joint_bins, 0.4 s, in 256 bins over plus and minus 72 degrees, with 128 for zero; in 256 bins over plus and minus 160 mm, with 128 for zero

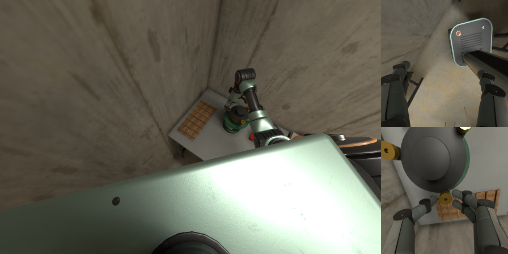R joints 18 20 83 19 -102 -127, 509 -368 202, 0 0 -100, -57 82 0, 28, tips 0 -23 146, 12 22 146, -12 22 147. L joints -58 10 116 6 -58 80, 70 275 53, 0 0 -100, -27 -96 0, 126, tips 0 75 146, 12 -74 147, -12 -74 147. Torso joints 907. Base. Camera 111 -15 867, 42 -10 -90, -23 -97 0

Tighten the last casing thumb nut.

128 127 126 127 129 66 57 128 128 128 128 128 128 128 128 128 128 128 128 128 128 128 255 128 128 128 128 128 128 128 128 128 128 128 128 128
